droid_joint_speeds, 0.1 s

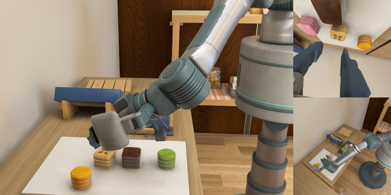R joints -78 81 42 118 -58 -72, 384 746 85, 78 6 -62, -8 100 -1, 53. Torso joints 307. Base. Camera 39 1263 416, 37 -86 -35, -92 -39 0

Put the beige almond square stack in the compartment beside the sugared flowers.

[-0.01, 0.04, -0.07, 0.01, -0.04, -0.01, 0.40, 0.000, 0.000, 0.000, 0.00]
